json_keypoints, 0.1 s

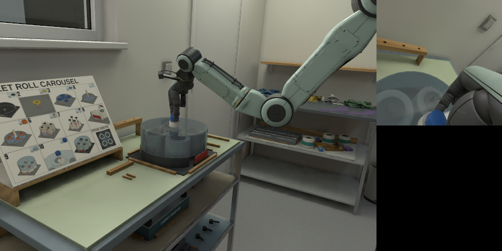R 702 73 1058, 1 1 -100, 74 -68 0, 16, tips 19 32 148, 20 79 150, 8 54 75, -13 52 67. Base. Camera 22 988 1342, 53 -80 -27, -82 -56 5
{"arm": {"points": [701.2, 71.3, 1178.3, 688.9, 84.9, 1058.3, 715.5, 60.5, 1058.3], "thumb": [19.2, 31.5, 148.2], "index": [20.3, 79.0, 149.8], "middle": [8.2, 54.4, 75.4], "ring": [-13.3, 52.2, 67.2]}, "base": [0.0, 0.0, 0.000]}

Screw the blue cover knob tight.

{"arm": {"points": [700.7, 72.7, 1179.7, 695.7, 82.3, 1059.7, 705.0, 63.9, 1059.6], "thumb": [20.7, 46.8, 144.4], "index": [22.7, 62.2, 144.8], "middle": [8.2, 54.5, 75.5], "ring": [-13.3, 52.3, 67.3]}, "base": [-0.1, 0.0, 0.000]}
